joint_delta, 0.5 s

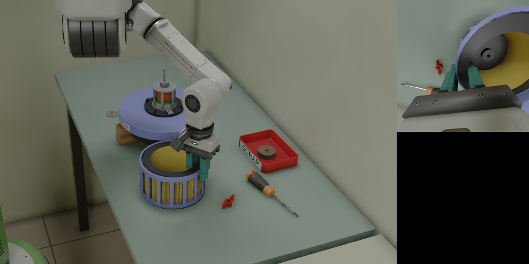R joints -108 81 129 120 -61 -63 -97, 494 217 83, 0 0 -100, -97 26 0, 27. Torso joints 501. Base. Camera 760 -981 998, -18 82 -54, 97 24 3

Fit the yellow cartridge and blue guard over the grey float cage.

R487553454553445476499493 B500500500
